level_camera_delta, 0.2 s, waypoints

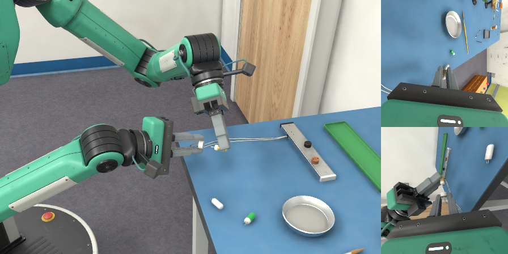R 14 525 701, 86 27 43, -10 92 -37, 16. L 73 517 690, 24 73 -64, -21 -61 -77, 11. Camera 610, 0 57 82, 100 0 0

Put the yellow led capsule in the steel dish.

R500500500500500500494 L517498492502502498498
